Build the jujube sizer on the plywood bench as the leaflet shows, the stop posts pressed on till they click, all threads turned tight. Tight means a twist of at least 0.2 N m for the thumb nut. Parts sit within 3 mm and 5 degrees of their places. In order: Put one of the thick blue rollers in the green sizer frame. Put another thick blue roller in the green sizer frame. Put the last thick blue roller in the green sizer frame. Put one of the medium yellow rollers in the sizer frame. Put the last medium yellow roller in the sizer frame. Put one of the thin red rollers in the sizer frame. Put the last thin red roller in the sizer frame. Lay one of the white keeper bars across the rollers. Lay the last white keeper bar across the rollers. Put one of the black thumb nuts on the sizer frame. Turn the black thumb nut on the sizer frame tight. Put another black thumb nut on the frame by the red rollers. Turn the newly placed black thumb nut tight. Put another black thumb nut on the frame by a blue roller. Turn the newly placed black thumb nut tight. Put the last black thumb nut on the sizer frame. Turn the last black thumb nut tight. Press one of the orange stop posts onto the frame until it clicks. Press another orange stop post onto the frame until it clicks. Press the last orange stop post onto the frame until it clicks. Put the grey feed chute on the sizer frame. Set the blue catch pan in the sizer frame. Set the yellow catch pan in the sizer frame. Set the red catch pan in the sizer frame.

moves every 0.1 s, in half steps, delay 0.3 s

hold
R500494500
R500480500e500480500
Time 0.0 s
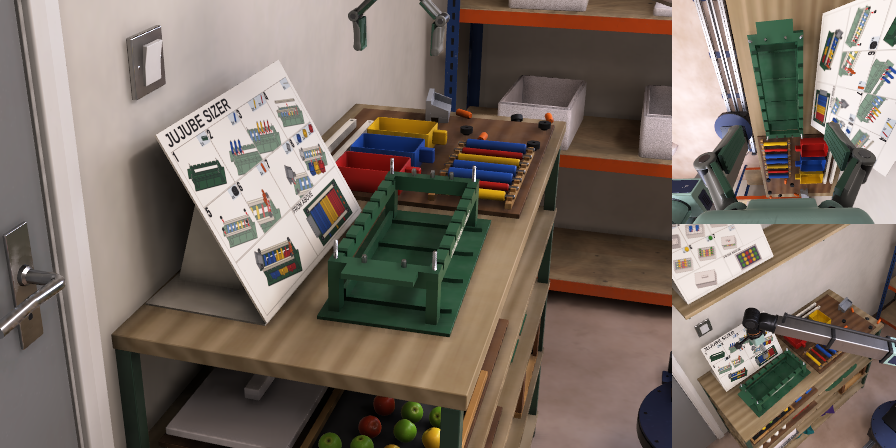C524 R520581579500600500405500532096e541532590

R500460500e499460502
R500444500e500444500
R500438500e500438500
R500442500e500442500
R500456500e500454500
hold
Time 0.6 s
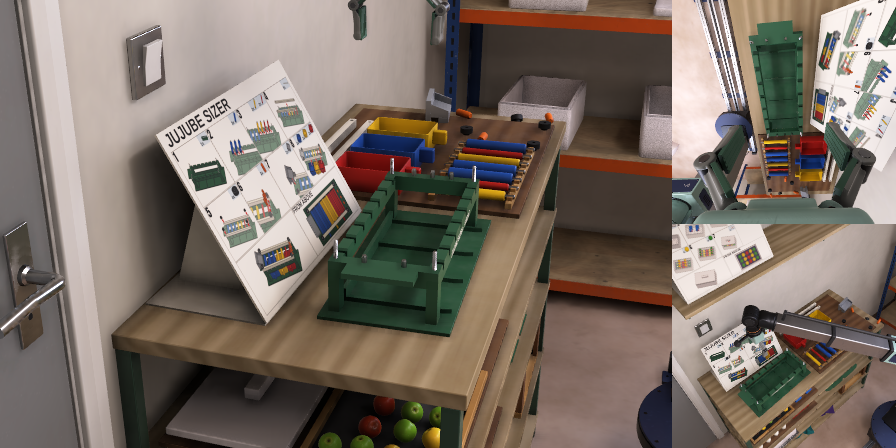C524 R520575579500600500405500532096e541525590

hold
hold
hold
hold
B505500500
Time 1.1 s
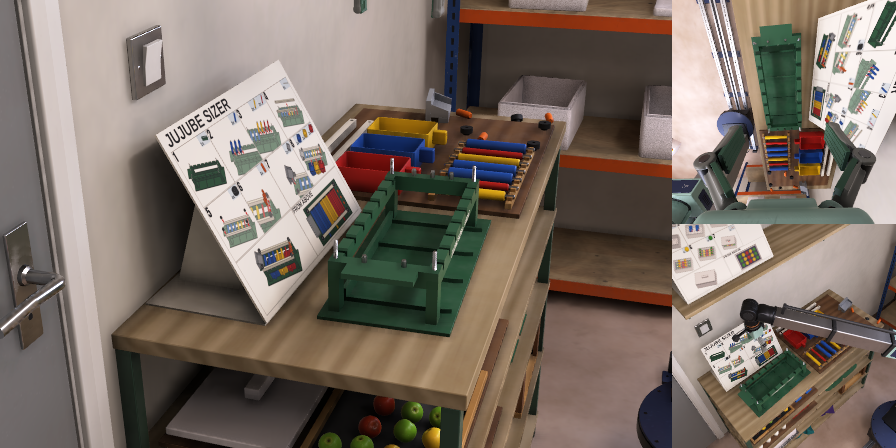C524 R520568579500600500405500532096e541520590

B514500500
B527500500
B539500500
B550500500
B558500500
B564500500
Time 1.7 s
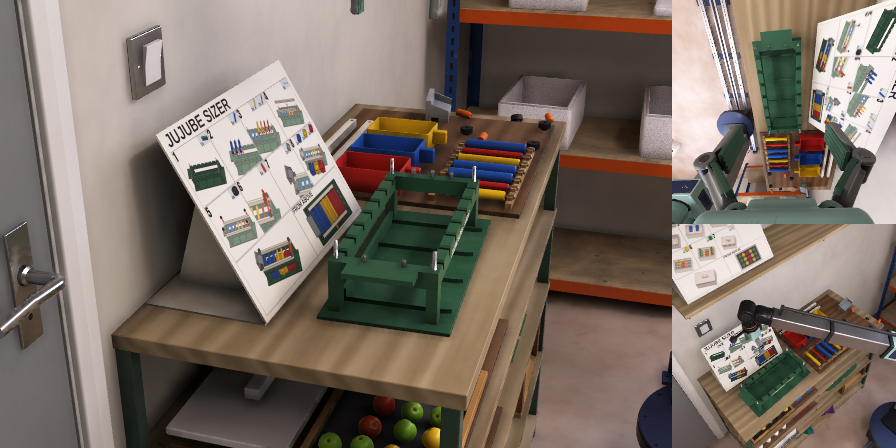C524 R518568572500600500405500532096e538519581

B567500500
B567501500
B565501500
B561500501
B554500501
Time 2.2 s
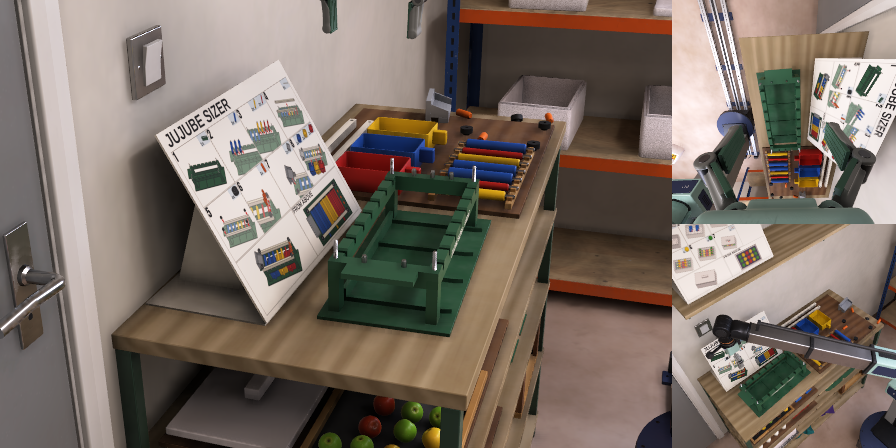C524 R508568542500600500405500532096e528519549

B546500500
B535500500
B523500500
B511500500
hold
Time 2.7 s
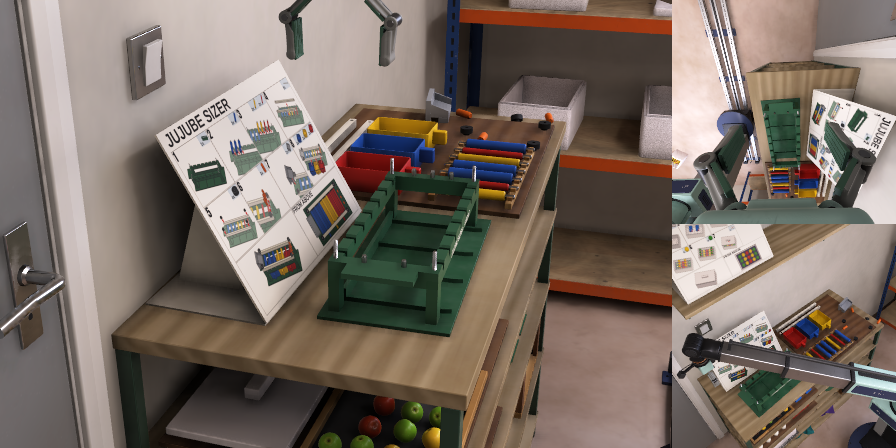C524 R499568514500600500405500532096e519519523

hold
hold
hold
hold
R505488515500504500500
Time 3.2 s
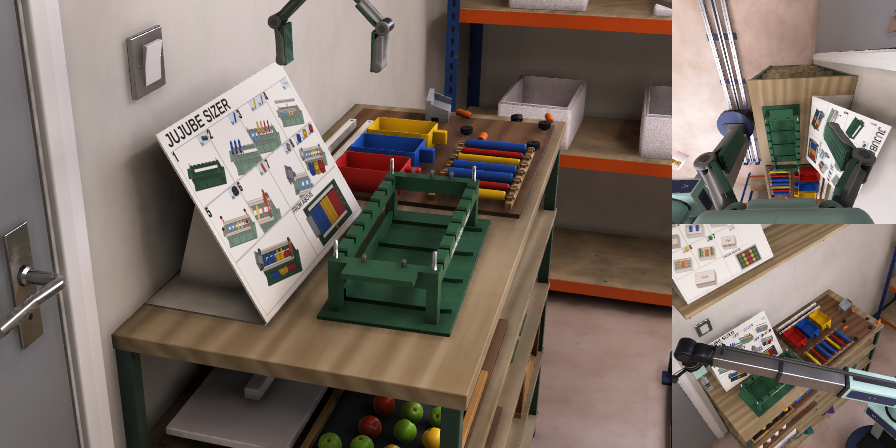C524 R498568511500600500405500532096e519519521

R514482533500510500460
R527498565500518500460
R540524594500526500460
R550550612500532500500
R553562622500534500460
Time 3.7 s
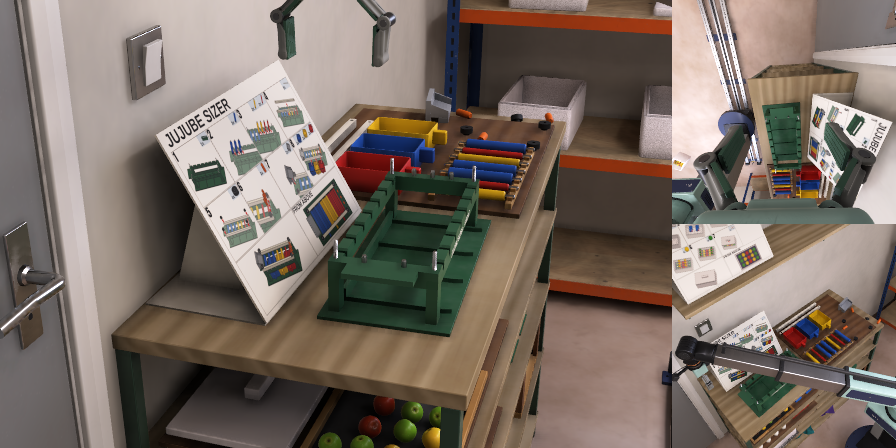C524 R499566514500600500407500536096e520518525

R554564624500534500470
R554564626500536500500
R554564626500536500500
R554566626500536500500
R554566624501536498500
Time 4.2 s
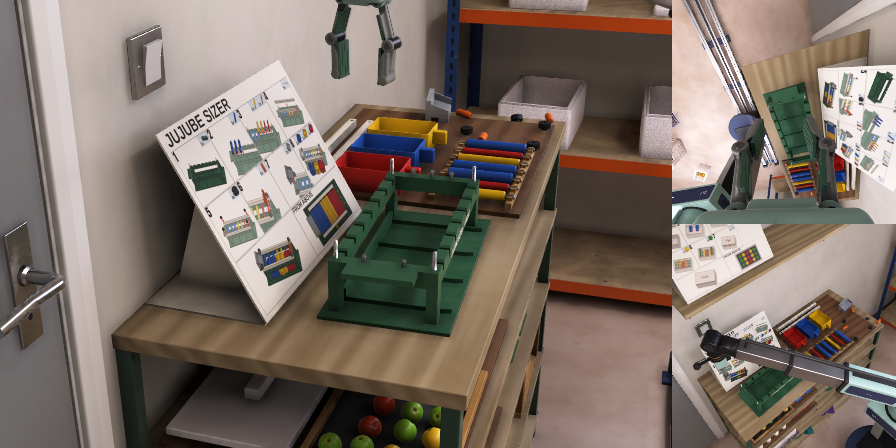C524 R509577537500600500417500555031e531528546

R554566624503534499500
R554566626503536499500
R554564626502536501500
R554566626500536500500
R554566626500534500500
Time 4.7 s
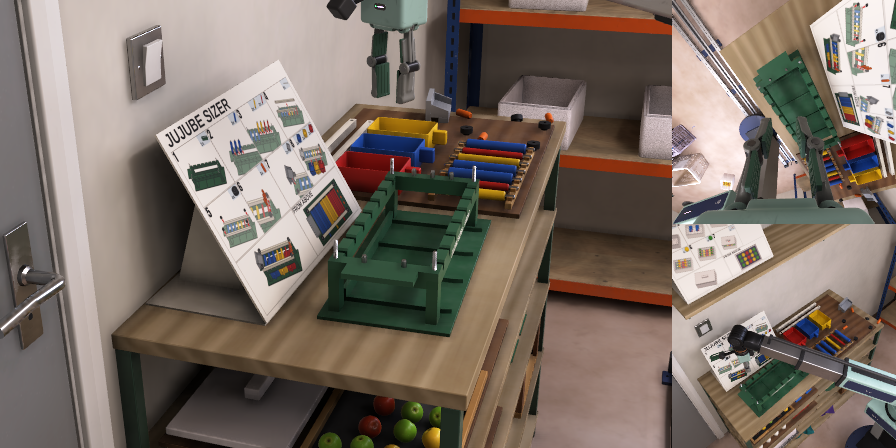C524 R519590562500600500433500574030e543540568

R554566626500534500500
R554564624500536500500
R554564624502536501500
R554564624502536501500
R554564626502534501500
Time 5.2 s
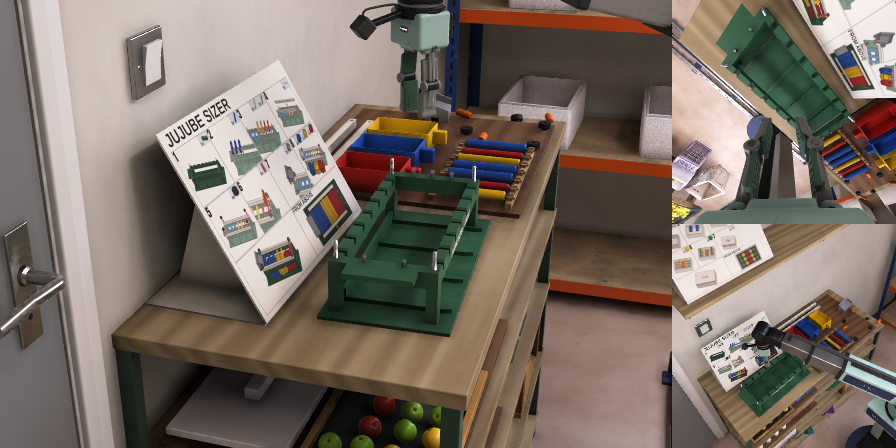C524 R530603587500600499452500588030e554552590

R554566626500536500500
R554566626501536498500
R554566624501536498500
R554566624501534498500
R554564624502534501500
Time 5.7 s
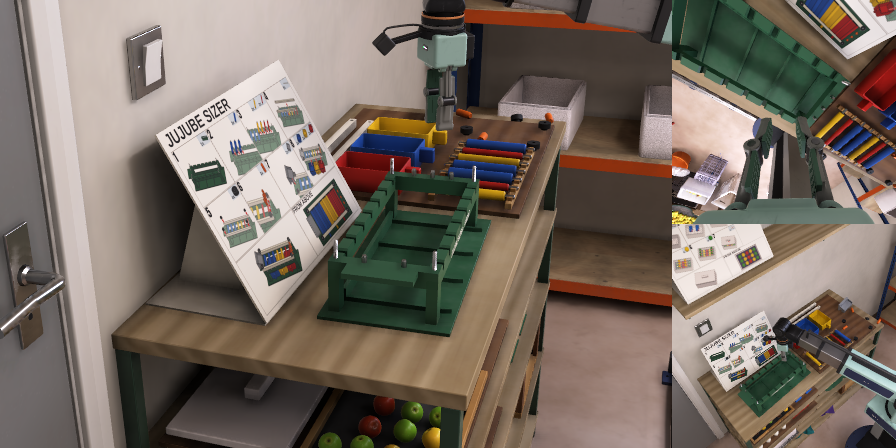C524 R540616611500600499475501597030e565563611

R556564625502536501500
R554564624502536501500
R554566626500536500500
R554564626500536500500
R554566626500536500500
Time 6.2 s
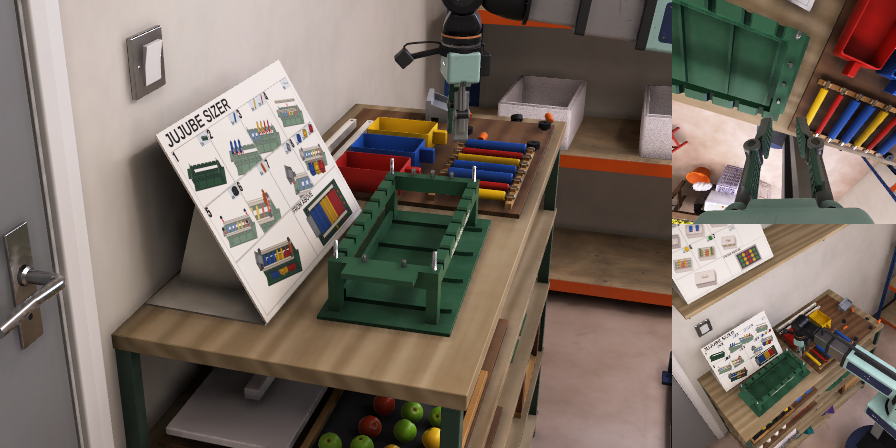C524 R551629636500600500499500600030e575575631

R554564624503534499500
R550562614503532499500
R542560599503528499500
R531556571502520501500
R521552546502514501500
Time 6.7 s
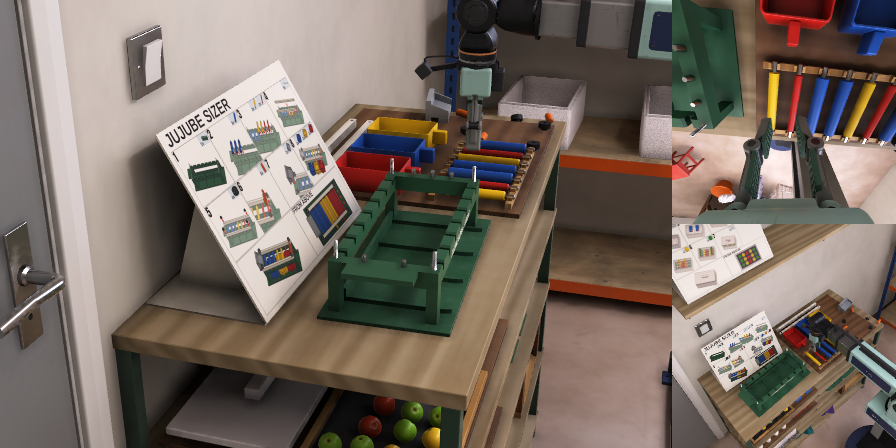C524 R562643662500600499524501597030e585585652

R511542523
R505534510
R501522503
hold
hold
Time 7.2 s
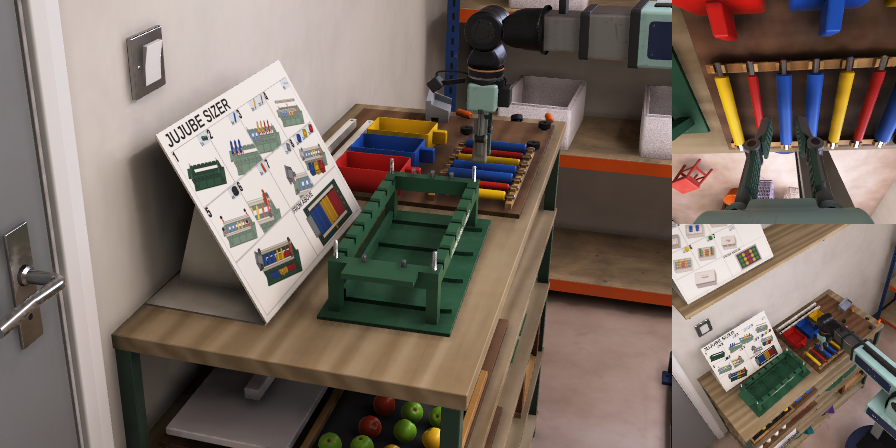C524 R566651670500600500532500595030e588593659

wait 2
R500506500
R500514500
R502528501
R502536501
R502536501
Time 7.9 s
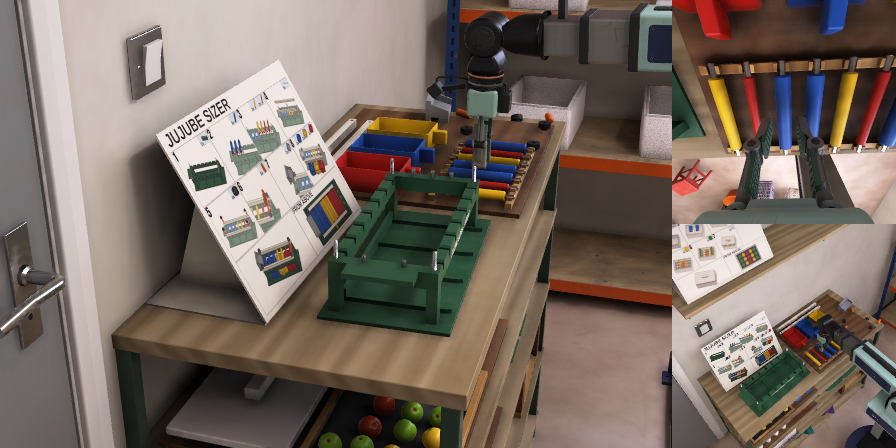C524 R566653670500600500532500595030e588595659

R500530500
hold
hold
hold
R500502500500500500469
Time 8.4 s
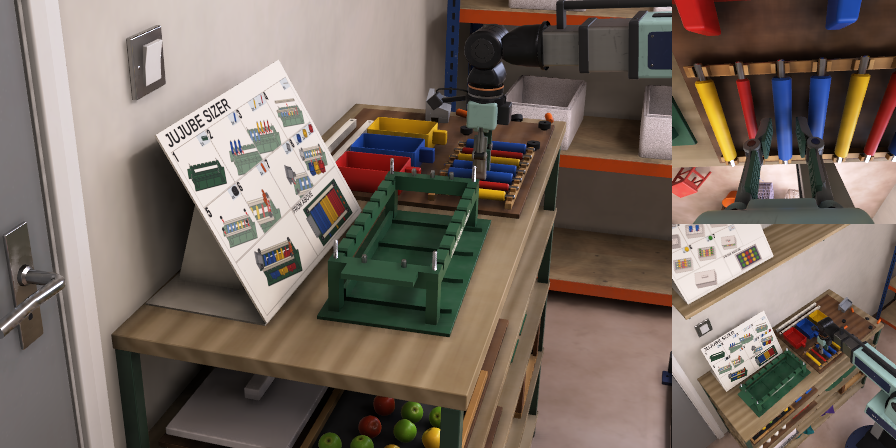C524 R566659670500600500532500595030e588600659

hold
hold
hold
hold
hold
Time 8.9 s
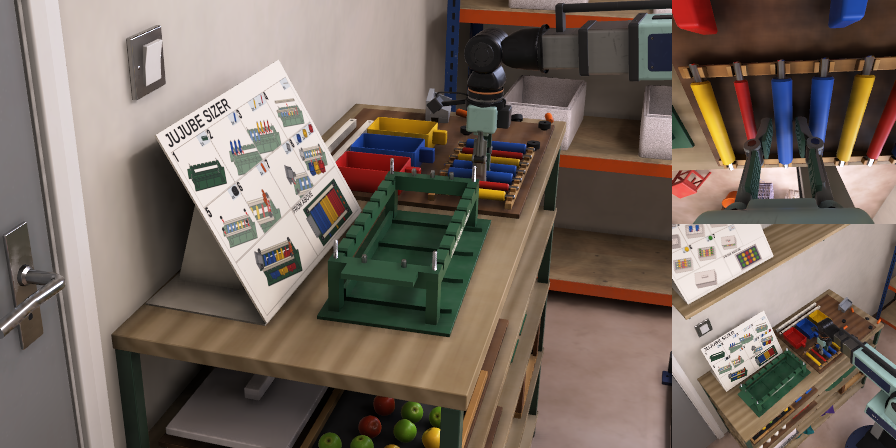C524 R566660670500600500532500595021e588600659

hold
hold
hold
R500482500
R501460498
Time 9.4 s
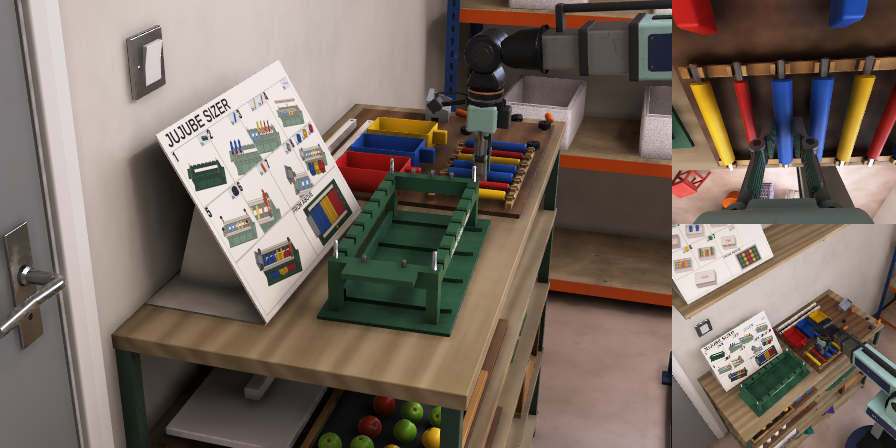C524 R566660670500600500532500595021e588600659

R497426490498500499500
R491404478496500500500
R478400449490500503500
R466410419483498505500
R456424394478498507500
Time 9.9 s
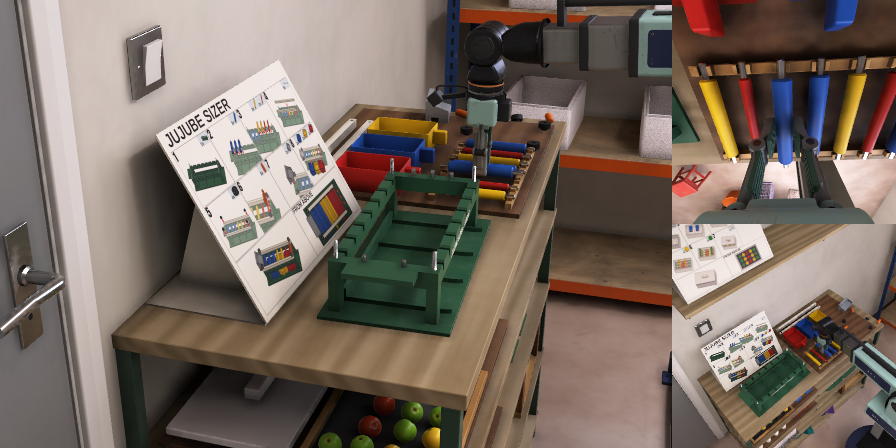C524 R566653669500600500532500595021e588593659

R449436379476498508500
R445446373476500508500
R444454369474500507500
R443466366474498507500
R442476361471498509500
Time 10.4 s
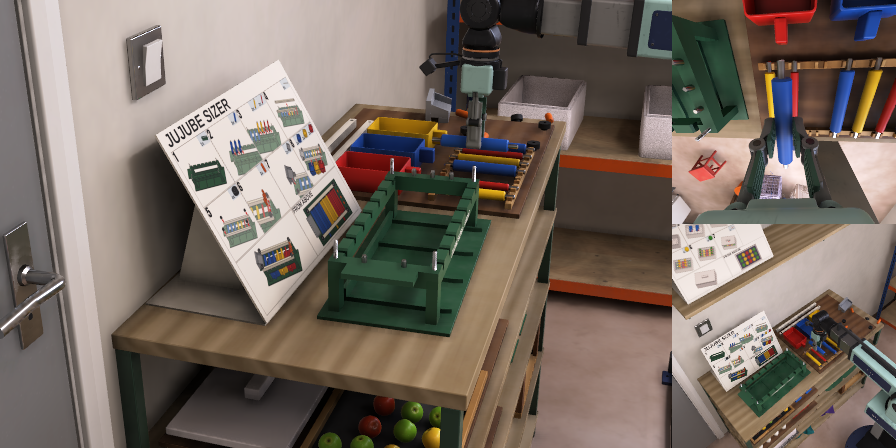C524 R558637652496599489531512594021e583581649

R442488361471498509500
R441494361471500509500
R441498361471500509500
R439498358473500509500
R439500358473498509500
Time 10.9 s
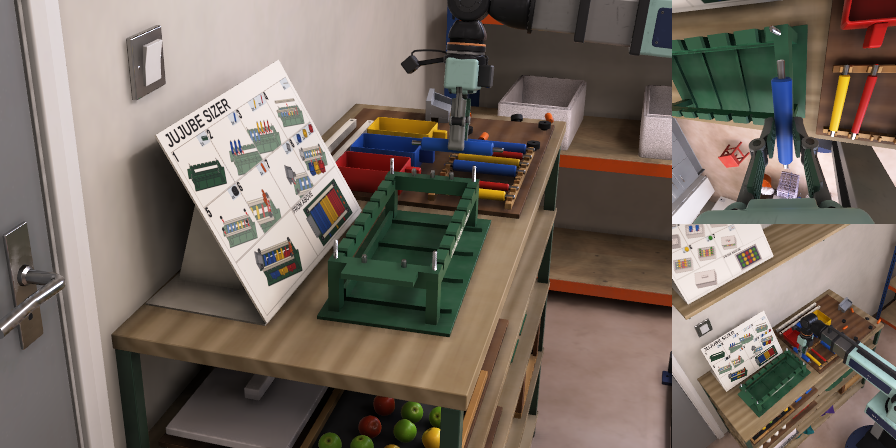C524 R547631626491596472529529591021e575579635

R439500358473498509500
R441500359471498509500
R441498359471500509500
R441498359471500509500
R439498360471500509500
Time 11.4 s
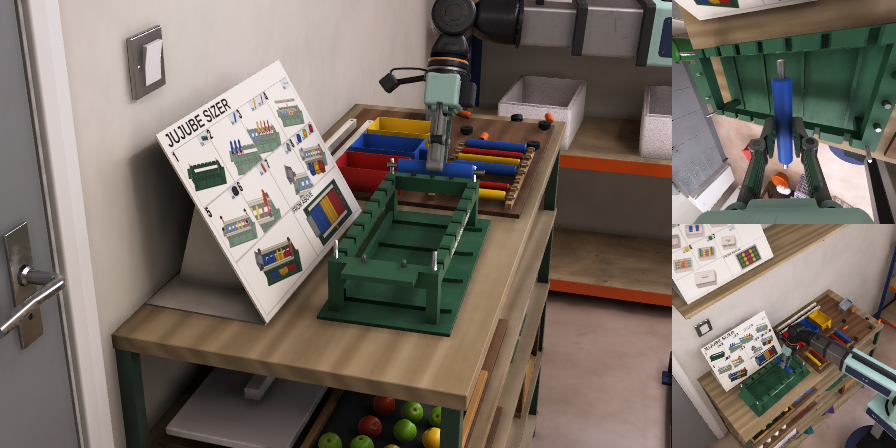C524 R535631599487589455526546585021e567582620

R440500363473500509500
R443504370473500509500
R454514389478500509500
R462524411481500506500
R474538443488500504500
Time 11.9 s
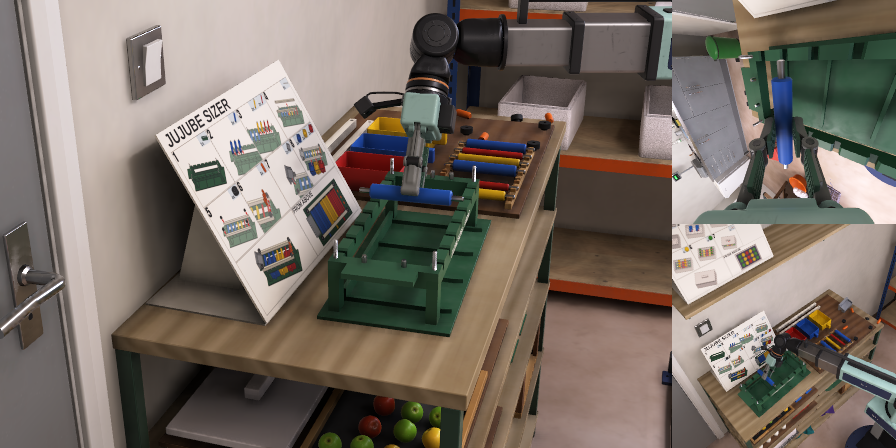C524 R524631571482578440523563575021e558587604

R486548469
R494550487
R498540495
R499526497
R500514500
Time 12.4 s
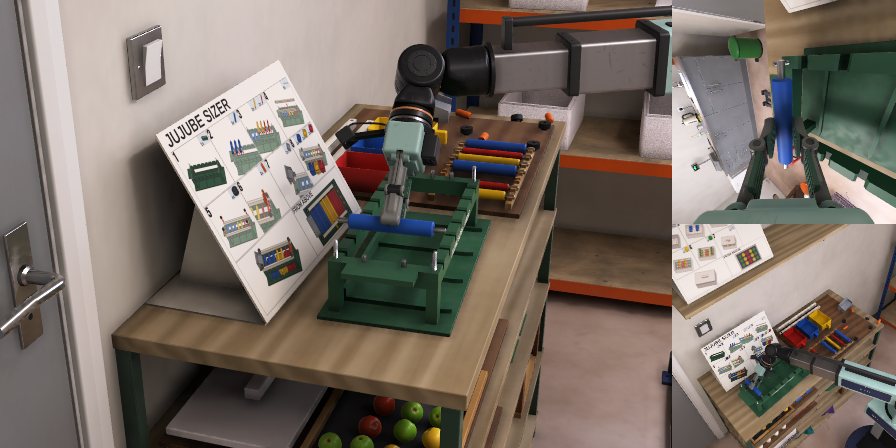C524 R518637557480571433520570568021e554596597

hold
hold
hold
hold
hold
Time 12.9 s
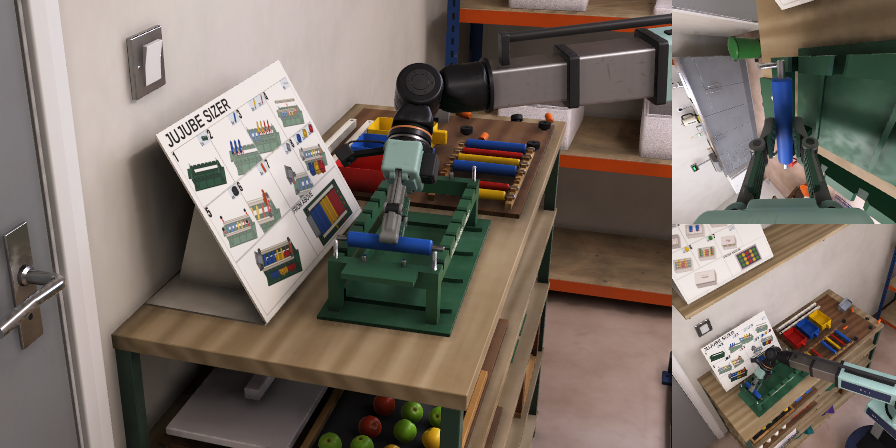C524 R518641557480571432520570568021e554599597

R498506499497500501500
R498516499
R498524499
R498530499
R498528499
R498524499
R500516500
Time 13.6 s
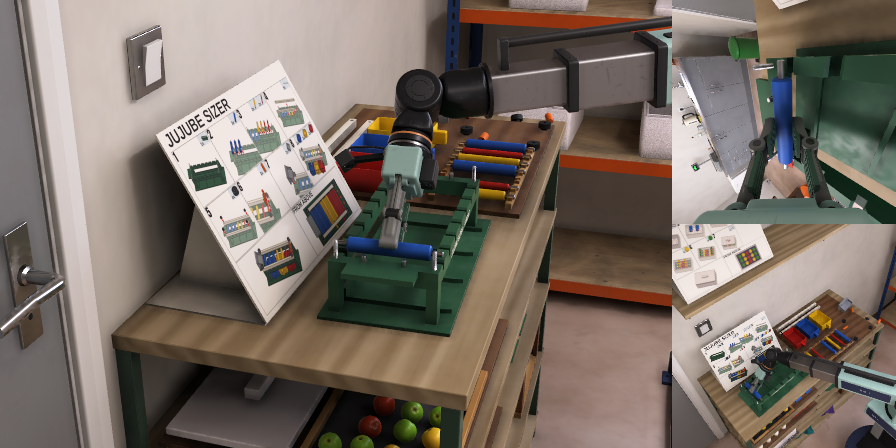C524 R517644557480570432520571567021e554602597

hold
hold
hold
hold
R500500500500500500510
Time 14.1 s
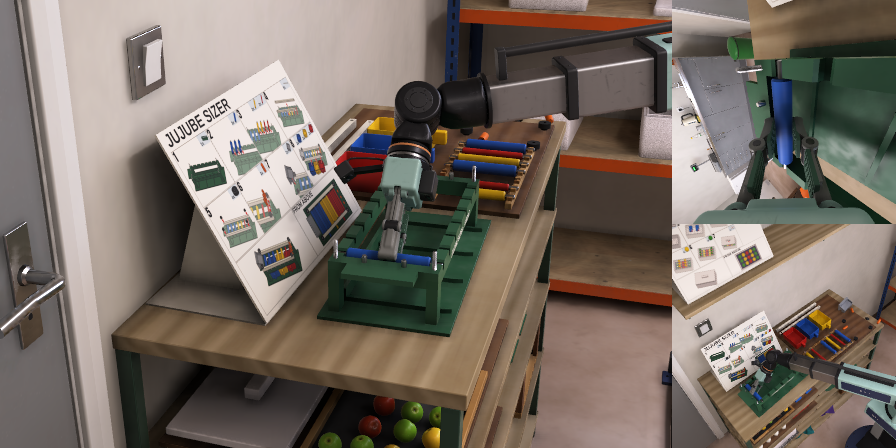C524 R517648557479570432520571567021e554605597

R500500500500500500508
hold
hold
hold
hold
hold
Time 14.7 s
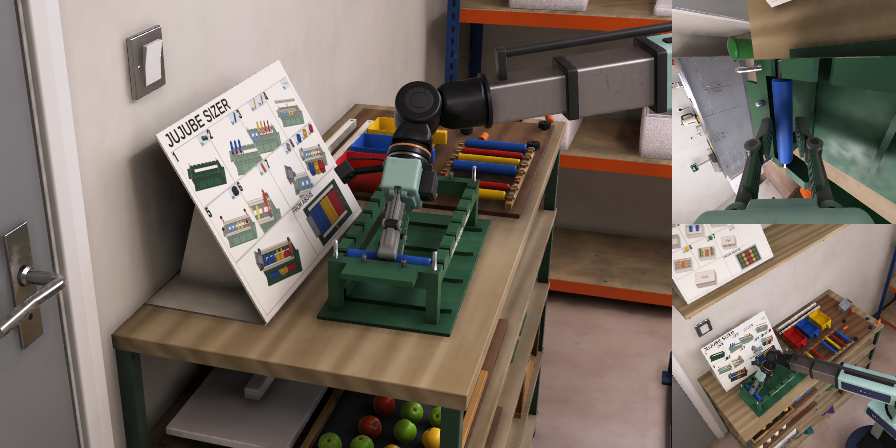C524 R517648557479570432520571567029e554605597

hold
R503490510
R505478517
R507448522
R506422524
R514412537504500500500
R523422558509500499503
R536448588515500499503
R546474611522500499503
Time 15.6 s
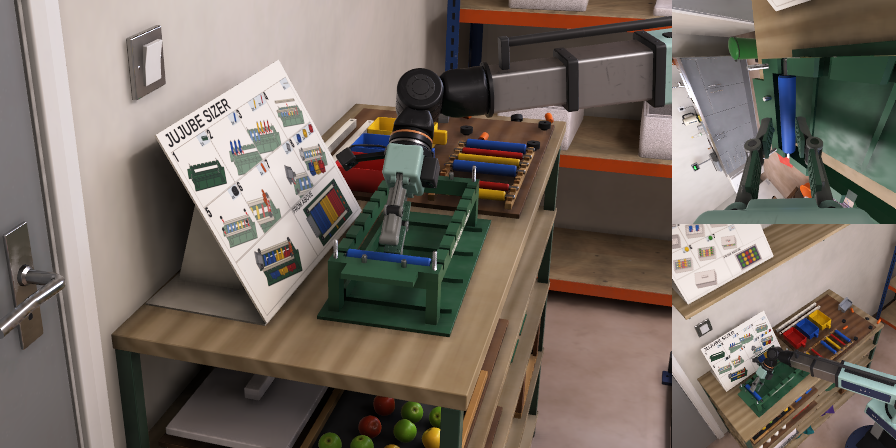C524 R518640560480570432520571567029e555596601

R553492628526502499500
R557500634527502497500
R558502637527502497500
R558502639529502498500
R558502639529500498500
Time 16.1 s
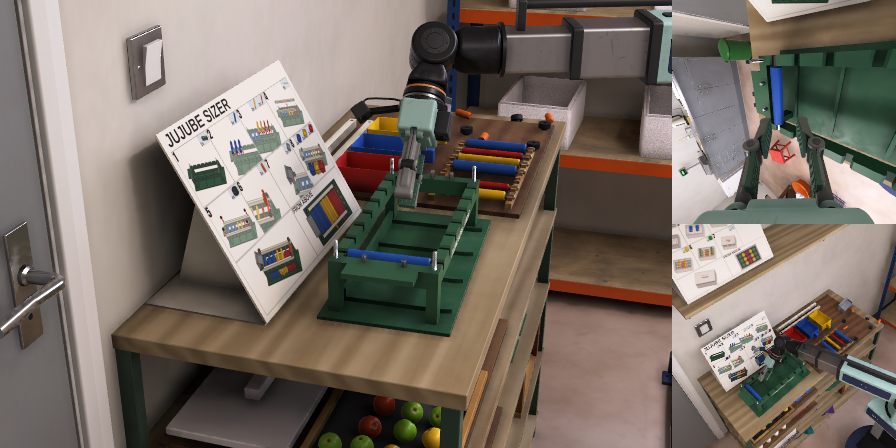C524 R526631579479578441521562575032e564586613

R558502639528500500500
R558502639529502498500
R558502639527502497500
R558502639528502493500
R558504639527502491500
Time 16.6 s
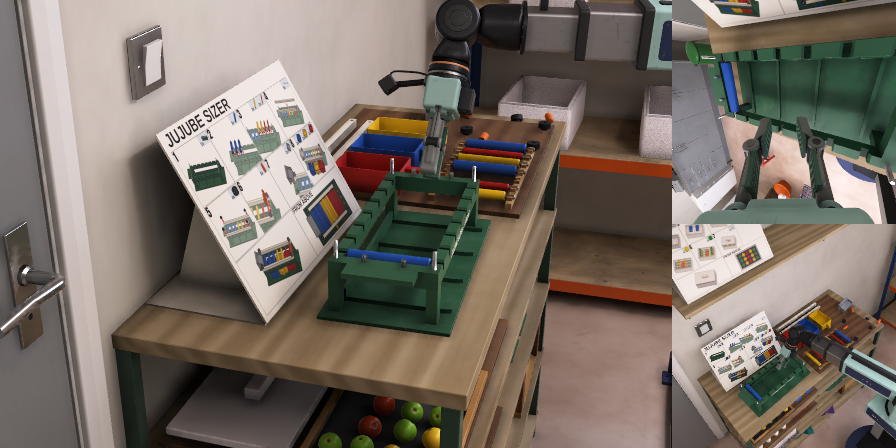C524 R537631605480587456522548585032e575582628

R558508639526502488500
R558514637524502487500
R556526636522504487500
R555536633523504485500
R555542633523504485500
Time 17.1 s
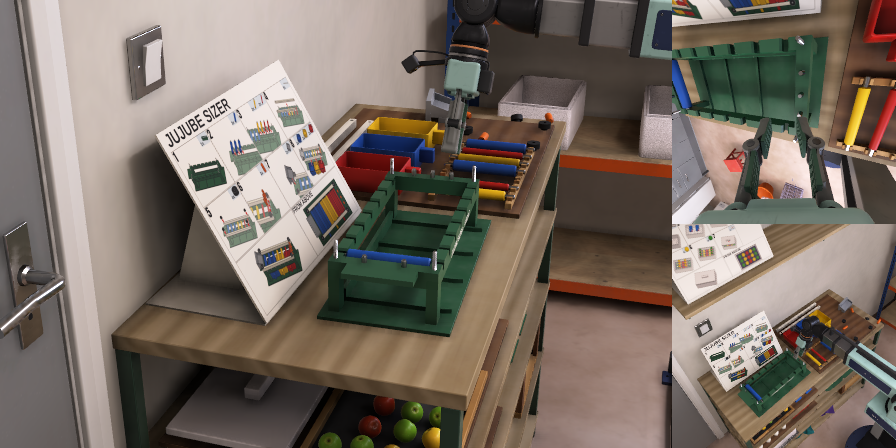C524 R549632632484595472525532592032e582580643

R556546631525502486500
R556548631525502486500
R555548629524502487500
R548548618521502489500
R542548601519502490500
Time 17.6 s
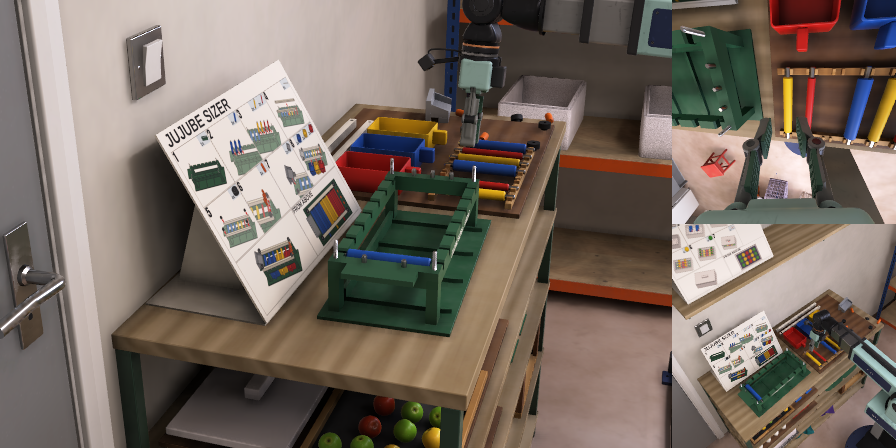C524 R560639658492599486529515594032e588584657

R531548573514502492500
R519544547
R510540525506500496500
R505532510503500497500
R501522503
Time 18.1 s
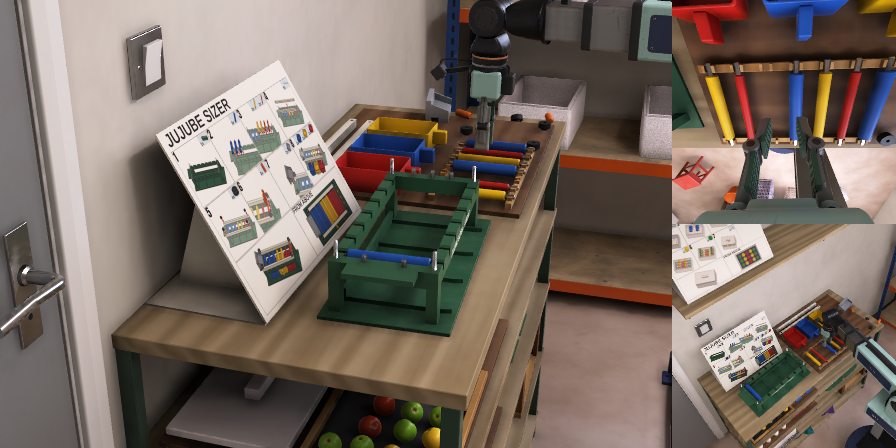C524 R568648679499600498531502595032e591591668

hold
hold
hold
hold
R500506500
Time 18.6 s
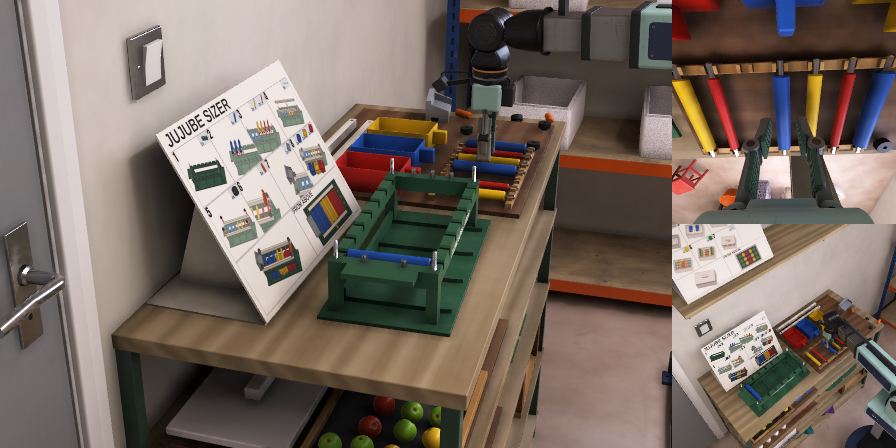C524 R569654681500600500531500595032e591595668

R500514500
R499528497
R499536497
R499538497
R499532497
hold
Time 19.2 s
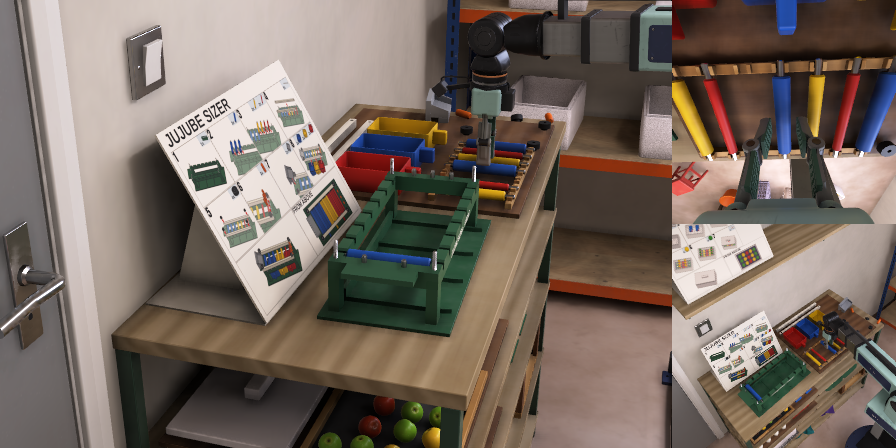C524 R569657680500600500531500595032e590598668

hold
R500504500
R500502500500500500468
hold
hold
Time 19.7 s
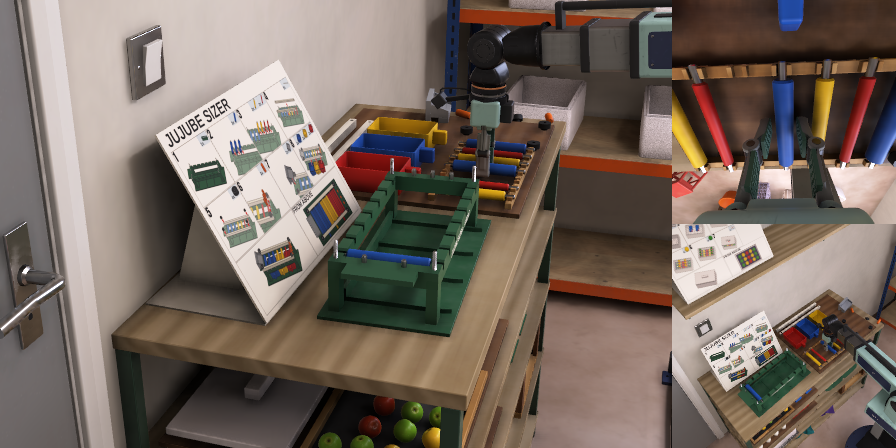C524 R569661680500600500531500595032e590601668

hold
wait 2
R500482500
R500462500
R498428495
R492404482
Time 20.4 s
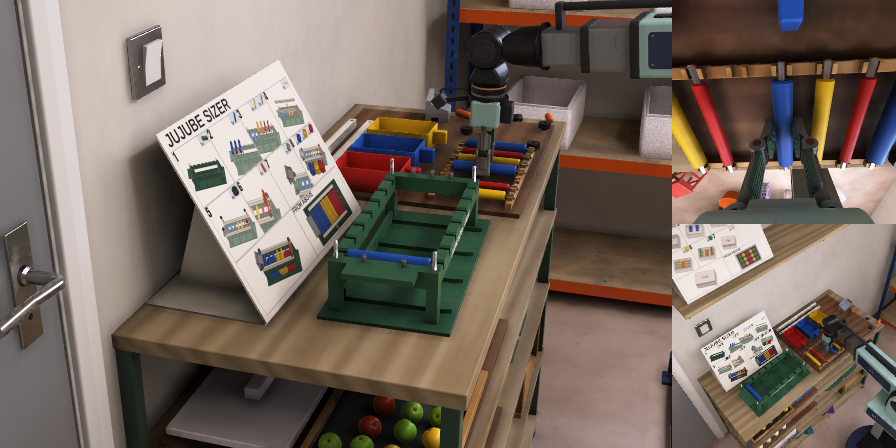C524 R569661680500600500531500595020e590601668

R479400452
R467412422
R456430394
R449442379
R445450371497498501500
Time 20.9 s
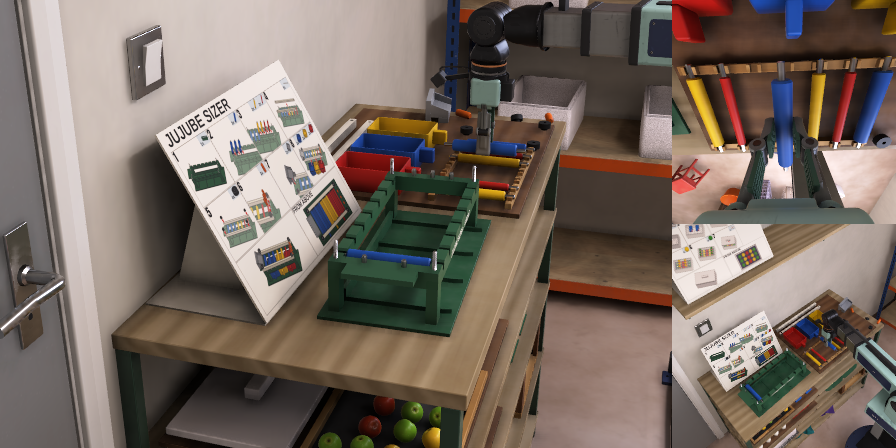C524 R567646676500600500531500595020e588588663

R444454369
R443460366
R444466364500498500500
R442478363
R441486361
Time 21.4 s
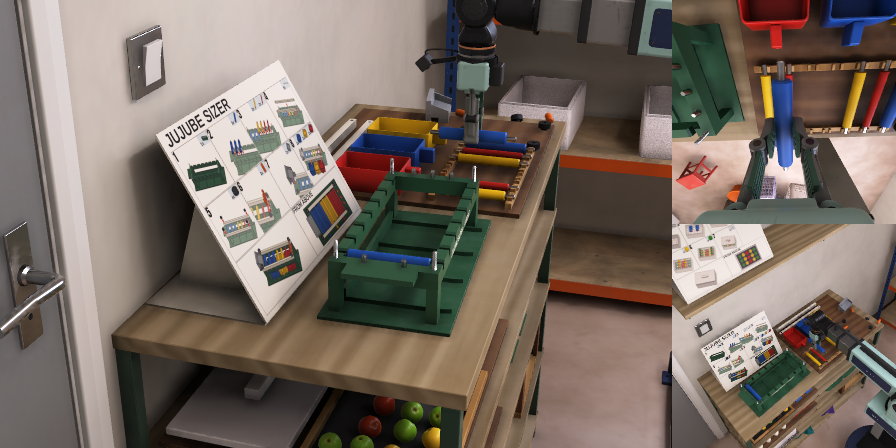C524 R557635653500600500531500595020e580579643

R441492361
R439496360497498501500
R439498358
R439500358
R441500359
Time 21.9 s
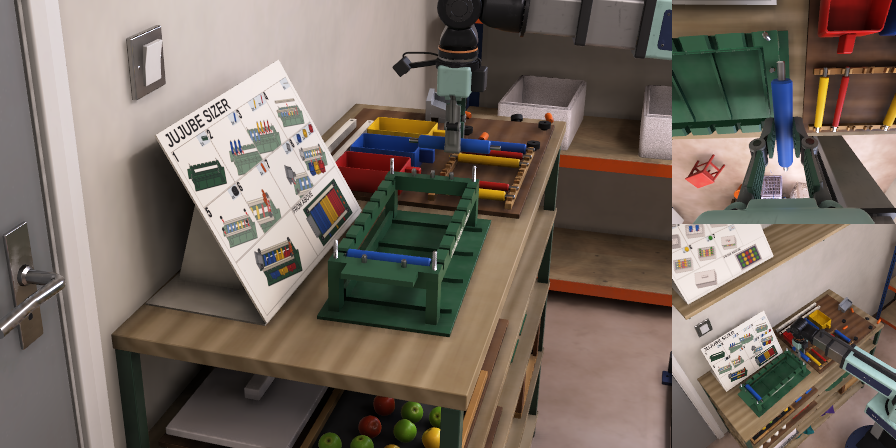C524 R545631626500600501530499595020e569577620

R441500361
R441500361500498500500
R441500361
R441500361
R443502366
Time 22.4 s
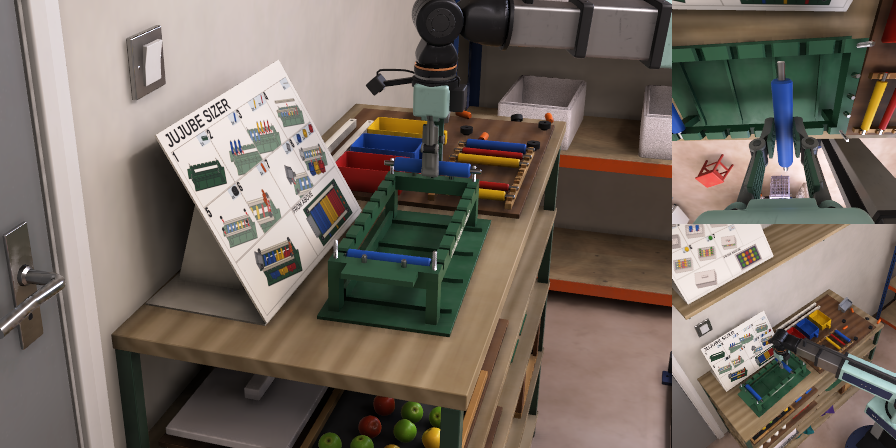C524 R534631598500600500529500596020e557576598

R451510384
R462522407
R475536440
R485546465
R493544485
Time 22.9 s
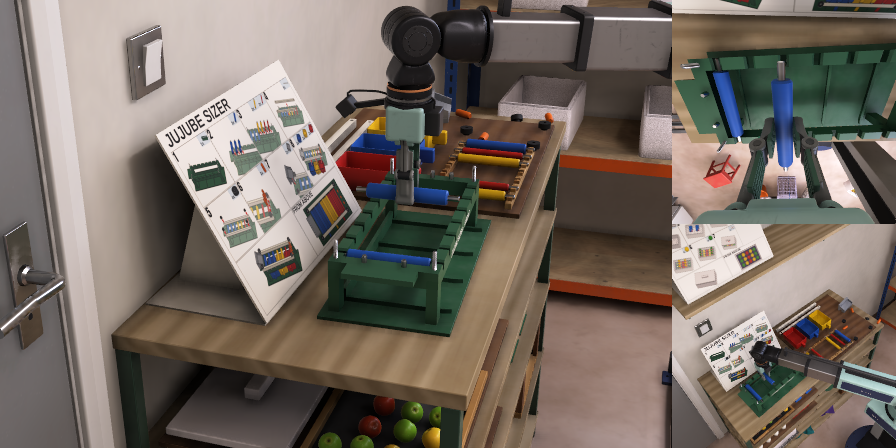C524 R523632573500600501529499596020e546577576

R498538495
R501524498
R500514500
R500504500
hold
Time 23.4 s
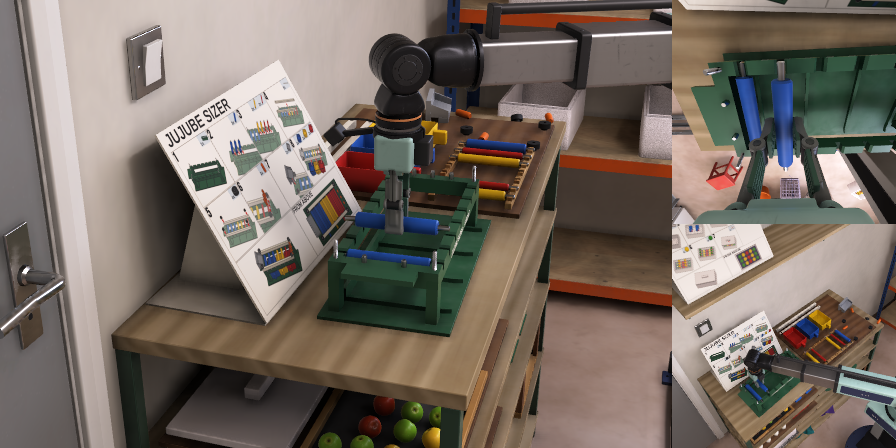C524 R520640567500600500529500596020e544584572

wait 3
R500508500
R501516498
R501524498
R499528497
R500528500
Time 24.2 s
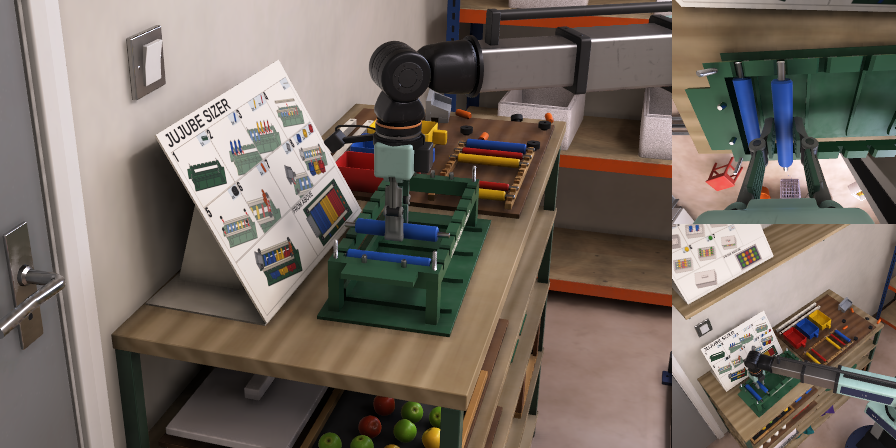C524 R520642567500600500529500596020e544586572

R500526500
hold
R500508500
hold
hold
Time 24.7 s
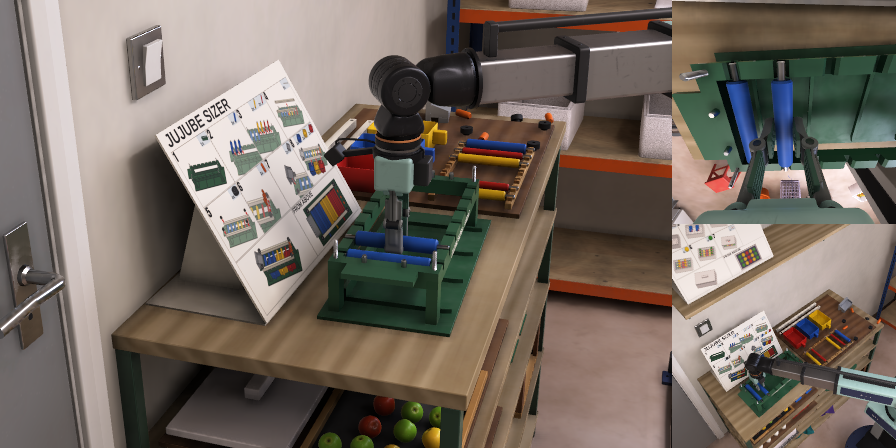C524 R520647566500600500529500596020e544590572

hold
R500500500500498500510
R500500500500498500508
hold
hold
hold
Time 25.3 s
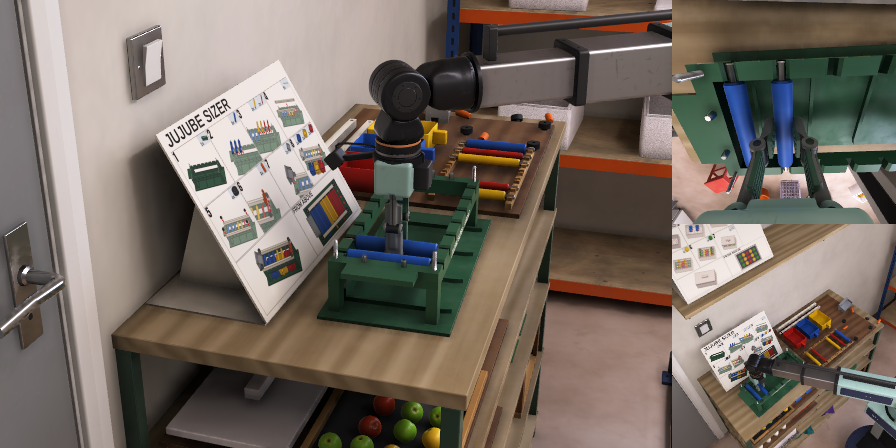C524 R520648566500600500528500596030e544590572

hold
R500484500
R500464500
R502434505
R507414515
R518418543
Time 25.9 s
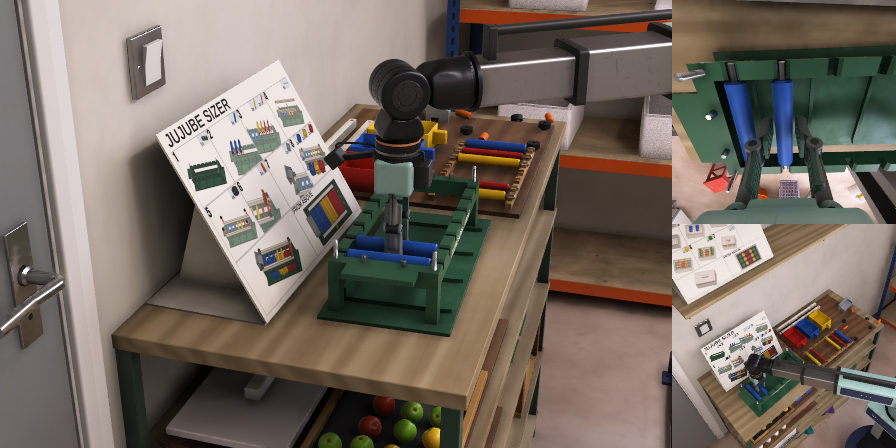C524 R520646566500600500528500596029e544589572

R531438573498502499503
R541466603
R549484622
R554494631
R556498636
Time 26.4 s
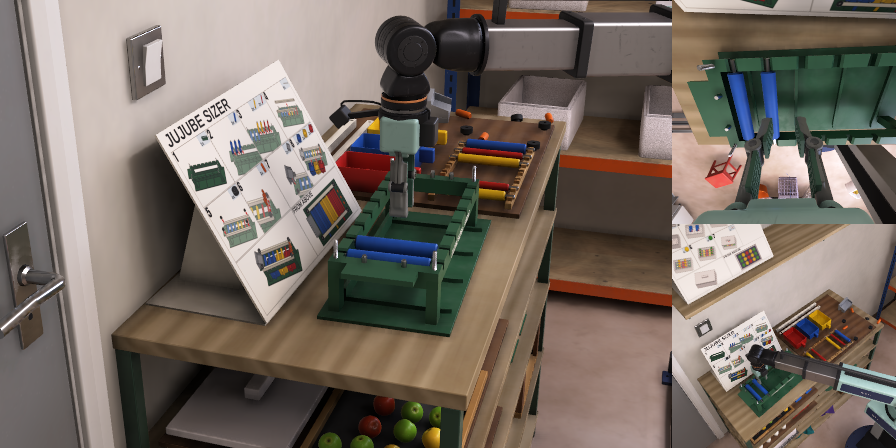C524 R524633576500600500528500596030e548577581

R556500636
R556500636502502501500
R555500635
R556500636
R556500636
